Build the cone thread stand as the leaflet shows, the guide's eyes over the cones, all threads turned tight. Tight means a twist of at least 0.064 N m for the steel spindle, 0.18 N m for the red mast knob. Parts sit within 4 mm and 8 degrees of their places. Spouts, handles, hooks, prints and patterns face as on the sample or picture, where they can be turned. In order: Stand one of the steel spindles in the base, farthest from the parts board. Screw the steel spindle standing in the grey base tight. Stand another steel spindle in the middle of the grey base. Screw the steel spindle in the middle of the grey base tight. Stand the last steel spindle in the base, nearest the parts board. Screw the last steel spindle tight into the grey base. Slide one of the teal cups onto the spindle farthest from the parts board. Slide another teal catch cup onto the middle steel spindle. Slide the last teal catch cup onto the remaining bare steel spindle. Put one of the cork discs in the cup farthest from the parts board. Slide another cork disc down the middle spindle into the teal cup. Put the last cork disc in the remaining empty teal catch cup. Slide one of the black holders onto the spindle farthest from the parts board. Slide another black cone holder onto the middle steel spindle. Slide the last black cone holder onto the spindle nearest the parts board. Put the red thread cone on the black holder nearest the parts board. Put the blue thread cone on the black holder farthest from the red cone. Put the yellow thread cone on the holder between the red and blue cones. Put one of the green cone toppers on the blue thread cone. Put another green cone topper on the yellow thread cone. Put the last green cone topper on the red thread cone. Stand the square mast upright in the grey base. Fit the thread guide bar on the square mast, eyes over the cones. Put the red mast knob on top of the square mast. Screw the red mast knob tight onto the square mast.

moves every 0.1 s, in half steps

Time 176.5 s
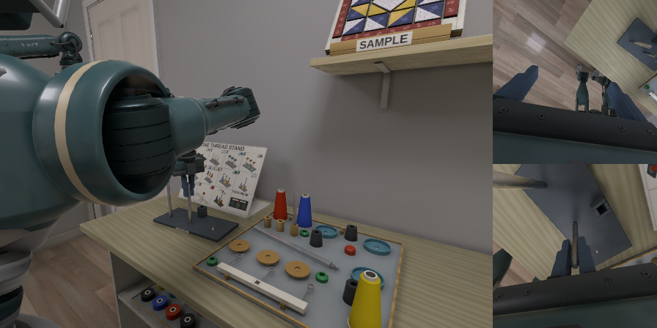C513 R448576451501600500587499549012e495499396 L353501463500600500598500480110e313466403

R502502494499608502500
R501502496499608502500
R501502496499608502500e496484499
R500502494499610502500
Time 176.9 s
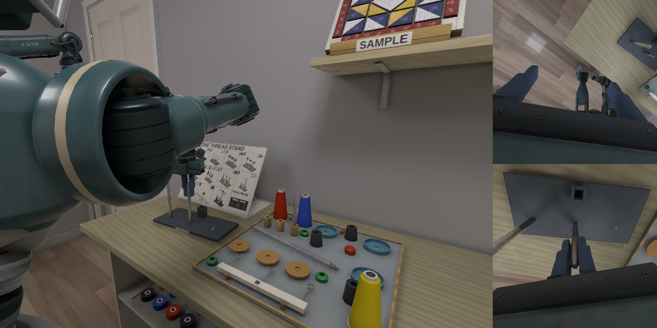C513 R448576451501600500596499471012e494497396 L353501463500600500598500480110e313466403

R500502494499610502500
R500502494499608502500
R498502496499608502500
R498502496500608503500
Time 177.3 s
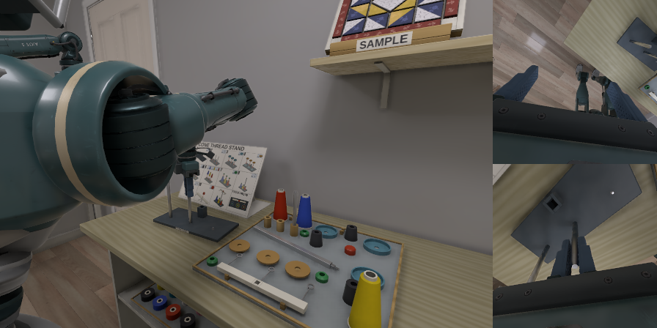C513 R448576451501600500544500410012e493494396 L353501462500600500598500480110e313466403

R498502496500608503500
R497502497500608503500
R497502497500610503500
R497502497500602503510
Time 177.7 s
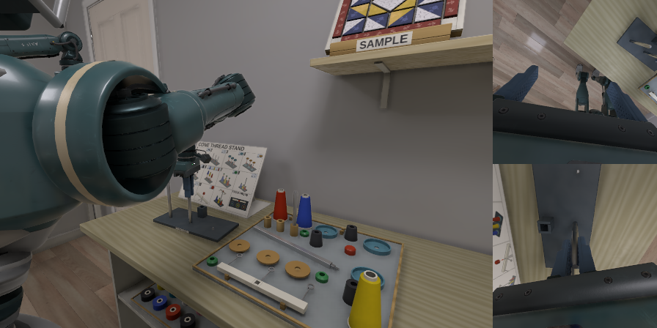C513 R449576451501600500466500406012e491491396 L353501462500600500598500480110e313466403

R497502497500564503500
hold
hold
R500500503500500500500
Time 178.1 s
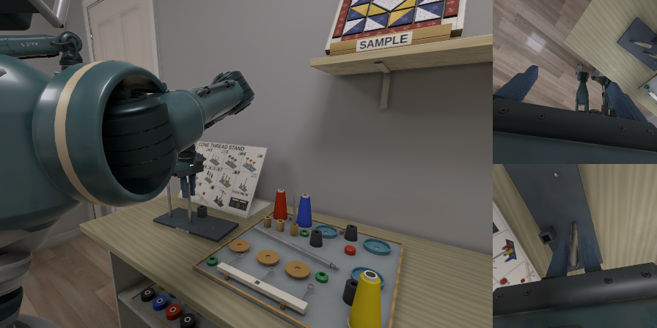C513 R448576450500600500441500419022e491491396 L353501462500600500598500480110e313466403

hold
R500500500
hold
hold
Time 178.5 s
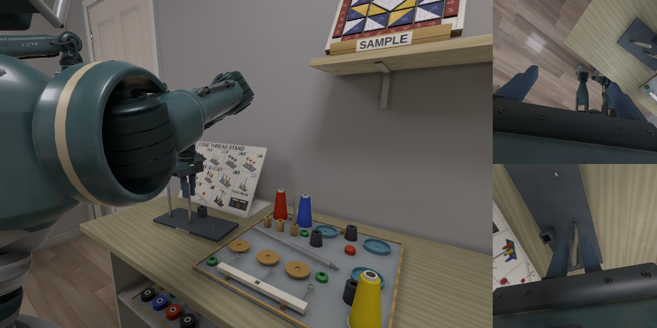C513 R448576450500600500441500420022e491491396 L353501462500600500598500480110e313466403

R500500500500454500500
R500500500500410500500e506508500
R500500500500394500500
R500500500501392498500
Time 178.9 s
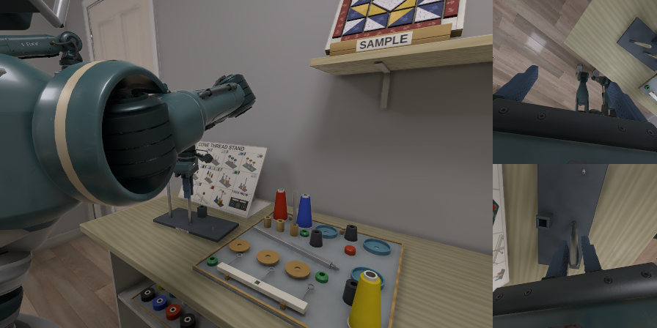C513 R448576450500600500499500400022e492492396 L353501462500600500598500480110e313466403

R500500500503392500500
R502500501502392501500
R500500500500390500500
R500500500501390498500
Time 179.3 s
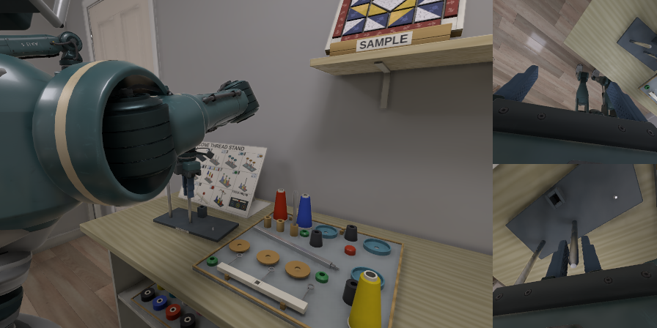C513 R448576451500600500572500430022e494496396 L353501462500600500598500480110e313466403

R500500500501392498500
R500500500500392500500e503508500
R502500501500392500500
R500500500501392498500
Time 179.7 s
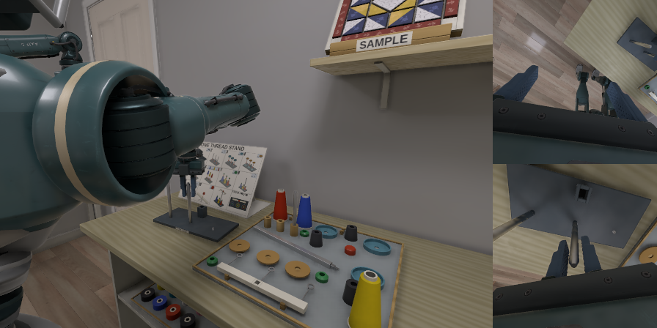C513 R448576451500600500600500503022e495498396 L353501462500600500598500480110e313466403

R500500500501390498500
R500500500500390500500
R500500500500392500500
R500500500500392500500e504506498
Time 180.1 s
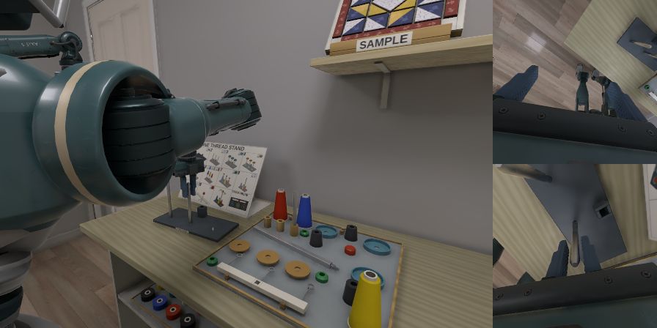C513 R448576451500600500566500575022e496500396 L353501462500600500598500480110e313466403

R500500500500390500500
R500500500501392498500
R500500500503392500500
R500500500500390500500
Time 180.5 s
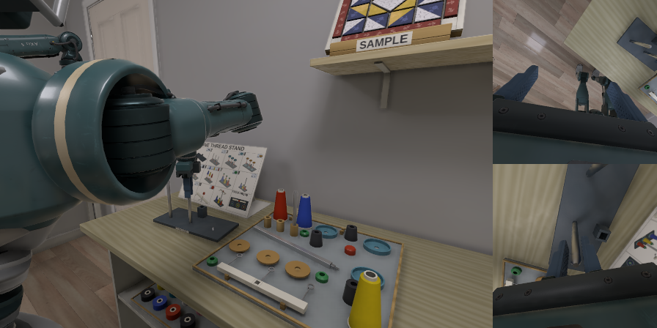C513 R448576451500600501491499600022e496502396 L353501462500600500598500480110e313466403

R501502498500390500500
R500500500500392500500e500502500
R502500501501392498500
R499498502501392498500
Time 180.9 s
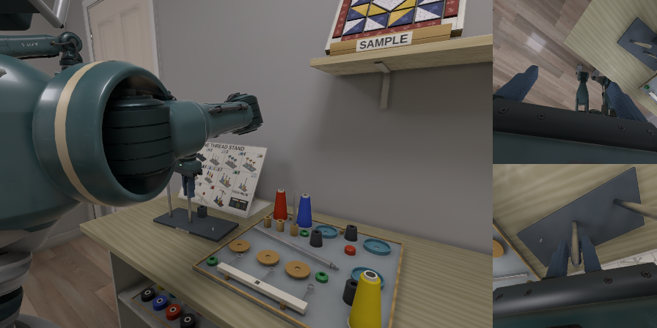C513 R448576451500600500422500562022e497503396 L353501462500600500598500480110e313466403

R500500500500392500500
R500500500500390500500
R500500500501390498500
R500500500501398498500
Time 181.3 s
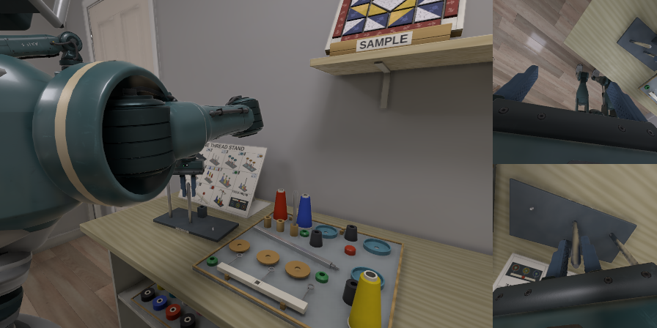C513 R448576451500600500401500487022e497505396 L353501462500600500598500480110e313466403

R500500500500436500500
hold
hold
R500500500500500500478
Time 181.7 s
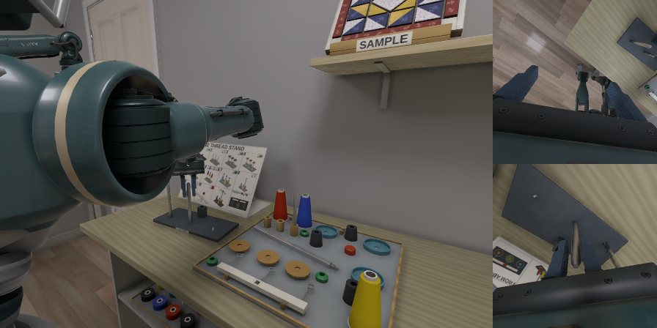C513 R448576451500600500405500469022e497505396 L353501462500600500598500480110e313466403

Re496490502
hold
hold
R500500500500508500500
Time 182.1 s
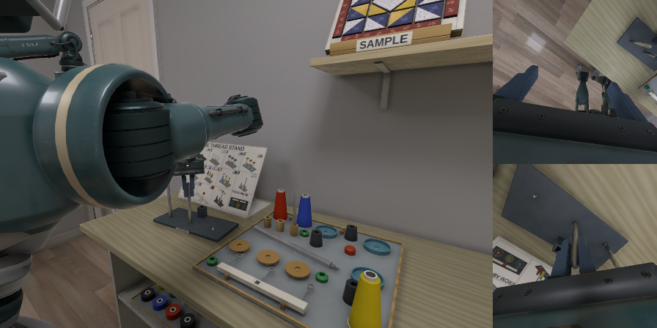C513 R448576450500600500405500469012e497504396 L353501462500600500598500480110e313467403

R500500500500546500500
R500500500500586500500
R502500501499604502500
R502500501499608502500
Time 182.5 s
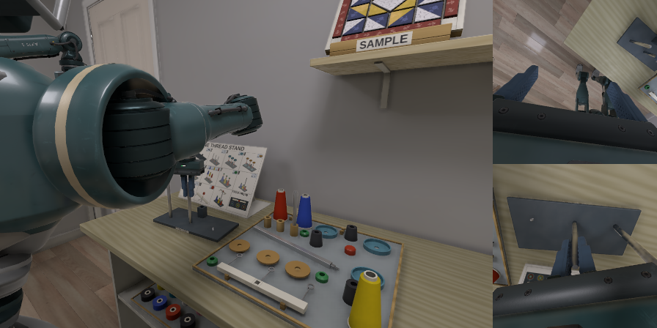C513 R448576451501600500405501530012e497504396 L353501462500600500598500480110e313467403

R503500500499610502500
R503500500499610502500
R503500500499608502500
R503500500500608503500
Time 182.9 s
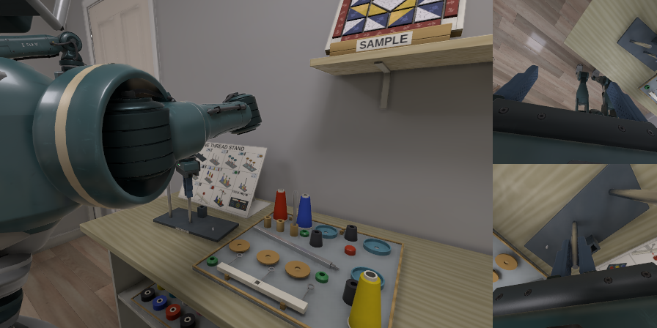C513 R448576451501600500456500590012e496503396 L353501462500600500598500480110e313467403

R503500500500610503500e501488498
R503500500500610503500
R504500498500610503500
R504500498500610503500
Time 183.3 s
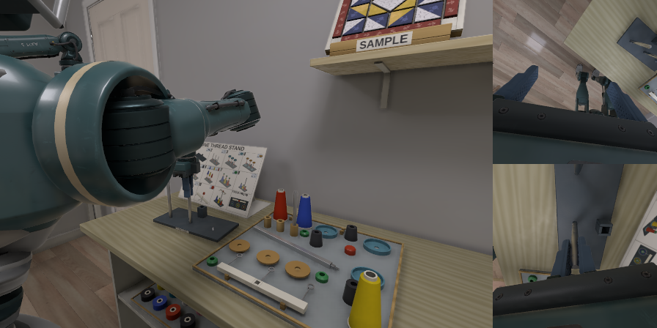C513 R448576451501600500535500594012e495501396 L353501463500600500598500480110e313466403

R503500497500608503500
R503500497500608503500
R503500497500610503500
R503500497500610500500e498486499
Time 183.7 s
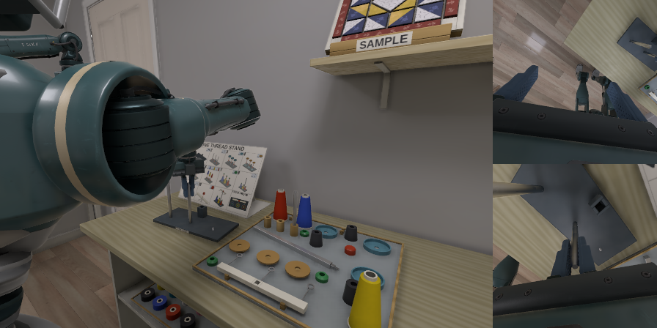C513 R448576451501600500592499539012e495500396 L353501463500600500598500480110e313466403

R501502496500608500500
R501502496499608502500
R501502496499608502500
R500502494499610502500
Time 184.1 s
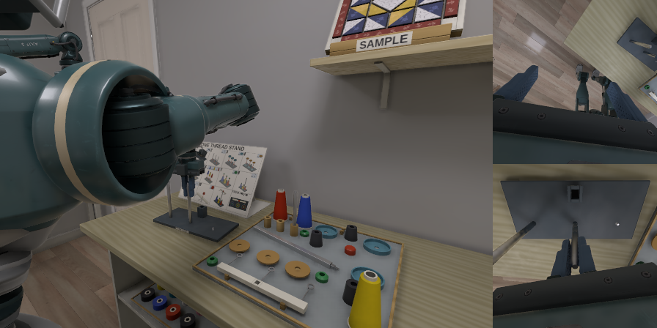C513 R448576451501600500592499461012e494498396 L353501463500600500598500480110e313466403

R500502494499610502500
R498502496499608502500e497486497
R498502496499608502500
R498502496500608503500
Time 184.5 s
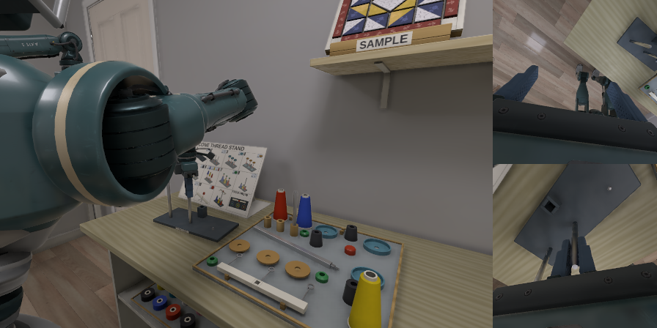C513 R448576451501600500535500406012e493495396 L353501462500600500598500480110e313466403

R498502496500608503500
R497502497500608503500e492484501
R497502497500610503500
R497502497500602503510
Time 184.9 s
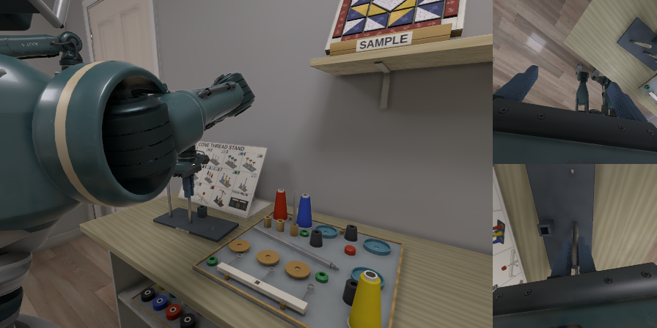C513 R448576451501600500457500410013e491492396 L353501462500600500598500480110e313466403

R497502497500564503500
hold
R502500501500504500500
hold
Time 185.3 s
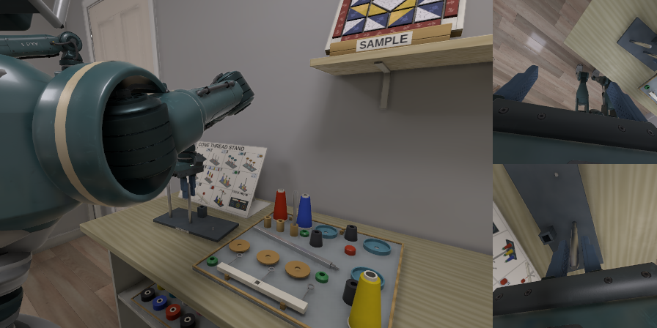C513 R448576451501600500440500420022e491491396 L353501462500600500598500480110e313466403

R500500500
hold
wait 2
R500500500500454500500
R500500500500410500500
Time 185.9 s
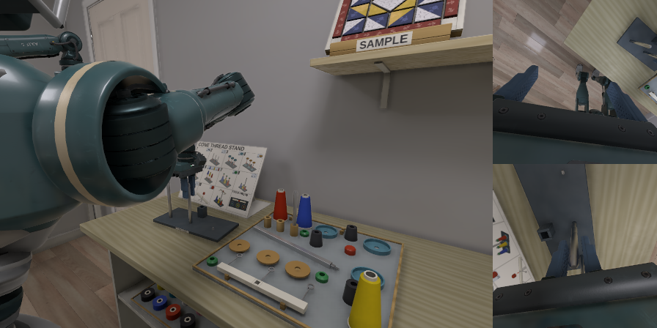C513 R448576450500600500460500408022e491491396 L353501462500600500598500480110e313466403

R500500500500392500500
R502500501500392500500
R502500501503392500500
R500500500503392500500
